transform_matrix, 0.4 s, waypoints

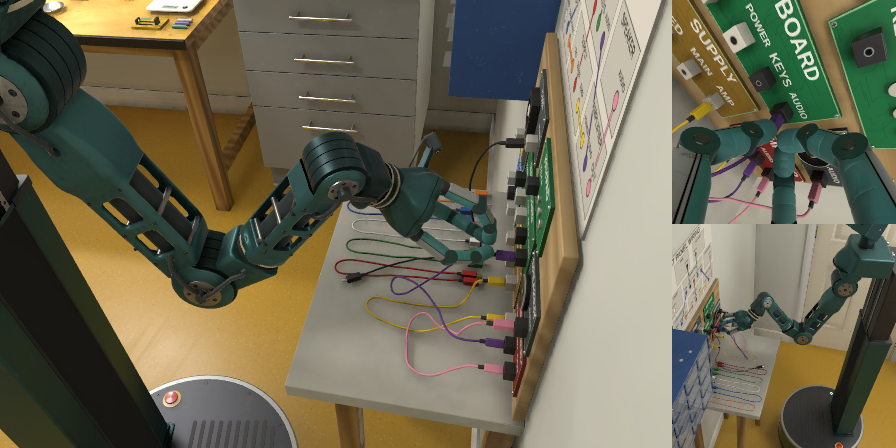R 599 -1 189, 86 -20 -46, 7 -86 50, 6, tips 0 -16 151, 2 1 146, -13 7 151. Camera 446 -539 746, -6 72 -69, 100 3 -6
matrix: 0.501 0.065 0.863 0.599 0.464 -0.862 -0.204 -0.001 0.730 0.503 -0.462 0.189; gripper: 0.006; thumb: 0.000 -0.016 0.151; index: 0.002 0.001 0.146; middle: -0.013 0.007 0.151

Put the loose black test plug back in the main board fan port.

matrix: 0.399 0.094 0.912 0.570 0.841 -0.434 -0.323 0.008 0.365 0.896 -0.252 0.193; gripper: 0.020; thumb: 0.000 -0.019 0.152; index: 0.016 0.009 0.152; middle: -0.016 0.010 0.152
